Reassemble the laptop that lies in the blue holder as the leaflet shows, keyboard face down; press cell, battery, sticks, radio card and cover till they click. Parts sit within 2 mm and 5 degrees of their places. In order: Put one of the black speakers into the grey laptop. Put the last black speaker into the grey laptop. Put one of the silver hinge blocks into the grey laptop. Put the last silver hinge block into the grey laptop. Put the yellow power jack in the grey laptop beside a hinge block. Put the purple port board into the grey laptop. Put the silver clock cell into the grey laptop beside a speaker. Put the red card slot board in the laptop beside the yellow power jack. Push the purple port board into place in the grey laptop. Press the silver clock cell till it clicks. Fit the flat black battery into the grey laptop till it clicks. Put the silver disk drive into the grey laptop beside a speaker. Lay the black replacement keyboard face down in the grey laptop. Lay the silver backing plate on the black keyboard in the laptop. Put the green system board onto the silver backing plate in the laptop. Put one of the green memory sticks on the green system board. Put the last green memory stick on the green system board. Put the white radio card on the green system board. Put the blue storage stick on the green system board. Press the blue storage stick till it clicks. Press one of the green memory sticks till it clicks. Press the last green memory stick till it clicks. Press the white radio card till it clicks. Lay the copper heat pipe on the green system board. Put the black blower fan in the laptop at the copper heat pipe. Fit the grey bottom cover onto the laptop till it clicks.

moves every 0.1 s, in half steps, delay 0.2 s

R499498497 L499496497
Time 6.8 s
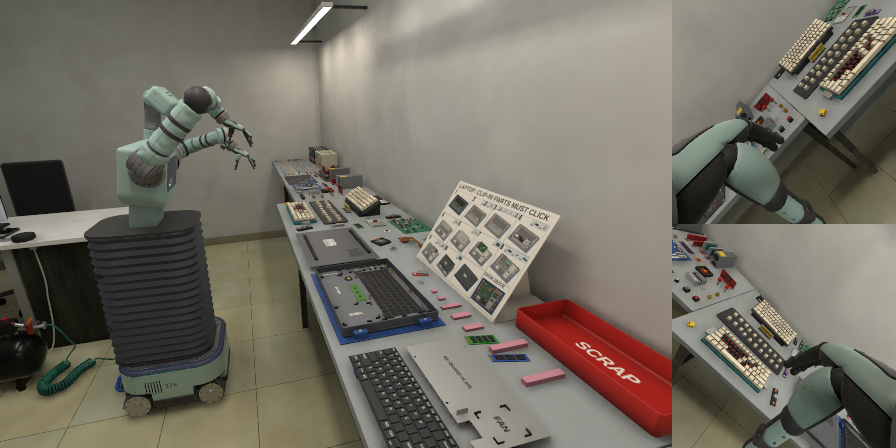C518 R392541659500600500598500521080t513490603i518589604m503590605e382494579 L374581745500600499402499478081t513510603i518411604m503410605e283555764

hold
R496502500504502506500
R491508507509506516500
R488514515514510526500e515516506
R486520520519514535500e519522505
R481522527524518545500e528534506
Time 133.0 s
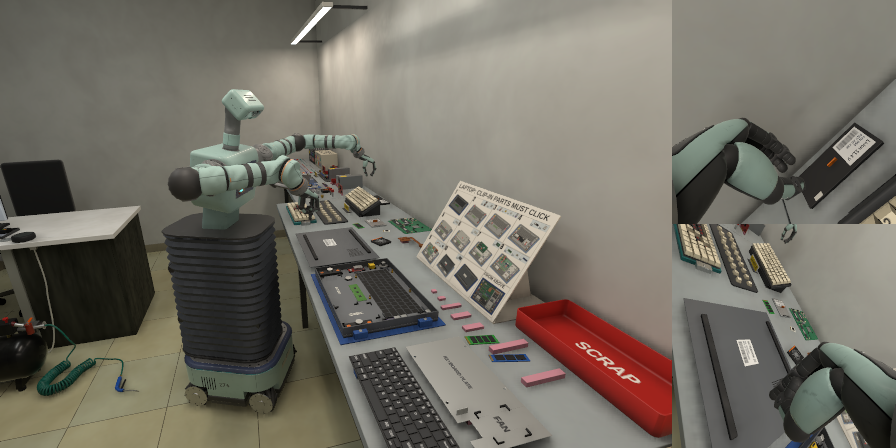C518 R475592548500600500571500570000t517537568i515540605m505536563e397548492 L543595743500600500404500472016t513475605i517447606m504446605e447549747

hold
hold
hold
hold
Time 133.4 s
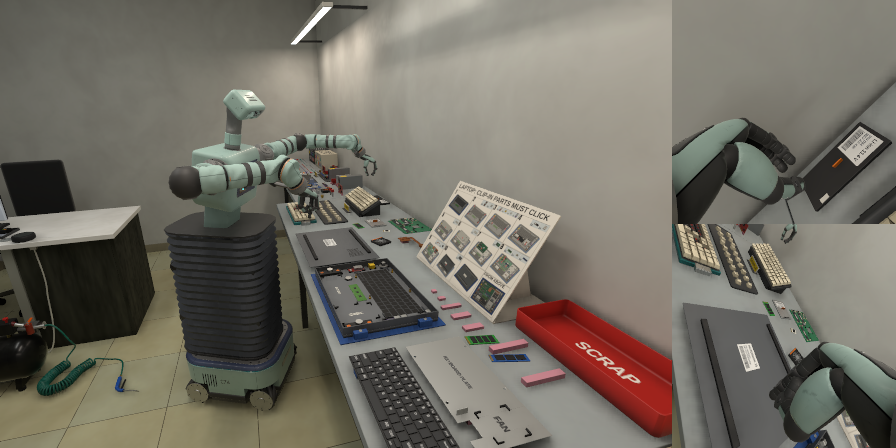C518 R475592549500600500571500570000t517537568i515540605m505536563e396548494 L544595744500600500404500473016t513475605i517447606m504446605e448549749

hold
Rt500501501i499501501
Rt500500509i499510502m500500505
Rt498490528i499527504m499504521
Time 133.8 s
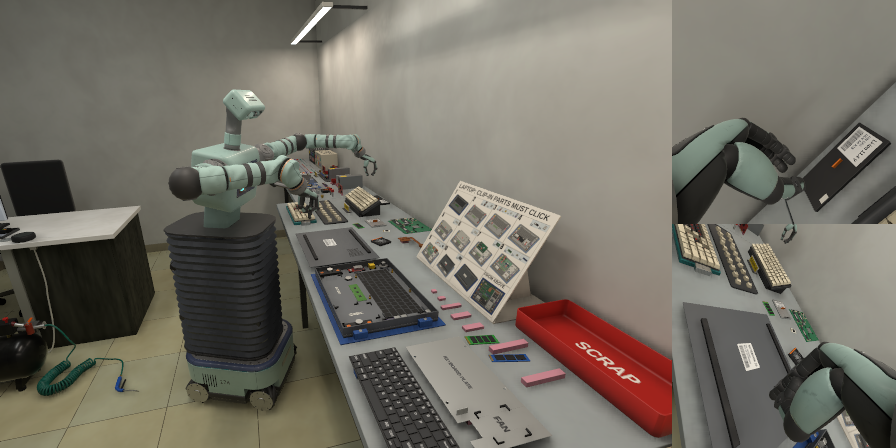C518 R475592549500600500571500570000t517537568i515540605m505536563e396548494 L544595744500600500404500473016t513475605i517447606m504446605e448549749

Rt496467535i500538502m498524537
Rt496457525i501538498m499544534
Rt497463509i502526496m501544520
Rt499479500i502513497m499531506
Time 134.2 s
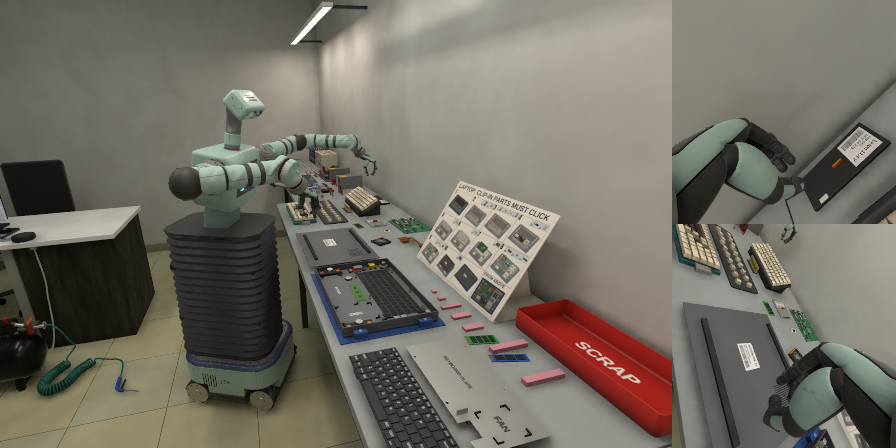C518 R475592549500600500571500570043t514511604i514576607m504557600e396548494 L544595744500600500404500473016t513475605i517447606m504446605e448549749

Ri503505498m500516500
Rt500497499i502502499
Rt500505501i501496501m500496500 L501502498
Rt500511501i500490501m500488500 L508516496
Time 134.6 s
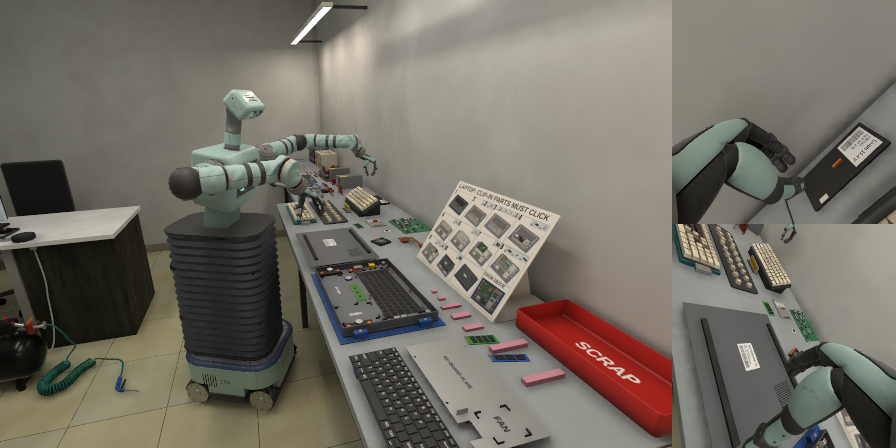C518 R475592549500600500571500570080t513490604i517588604m504588605e396548494 L544595744500600500404500473016t513475605i517447606m504446605e448549749

Rt500515501i500485501m500488500 L515536493
Rt500512500i500488500m500489500 L525558490
Rt500510500i500489500m500488500 L532570489
Rt500512500i500488500m500488500 L532570489
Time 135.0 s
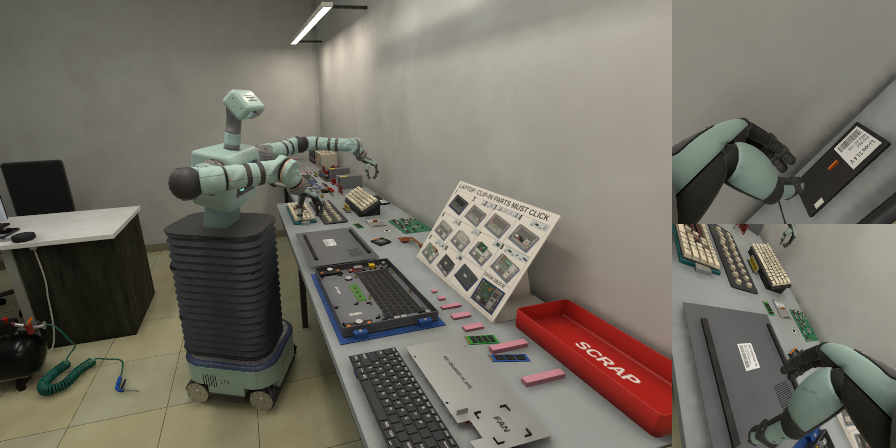C518 R474592549500600500571500570061t513503605i517576605m504577605e396548494 L547601743500600500404500473016t513475605i517447606m504446605e450552748

Rt500512500i500488500m500488500 L530564490
Rt500511500i500488500m500488500 L521548491
Rt500509500i500494500m500495500 L511530493
Rt500504500i500496500m500495500 L505512498
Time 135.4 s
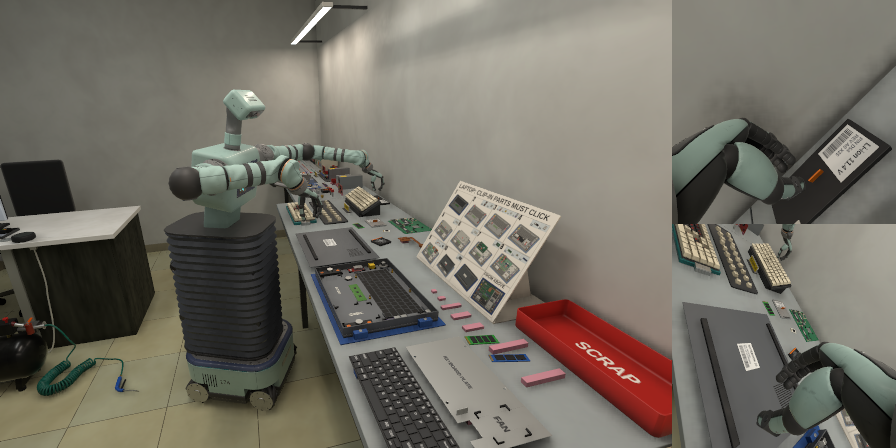C518 R475592549500600500571500570033t513516605i517561605m504563606e396548494 L554617741499600500404499473016t513475605i517447606m504446605e458561743

Rt500500499m500498500
Rt500504499i500495499m500496499
Rt500501500i500499500m500499500
Rt500504499i500497499m500499499
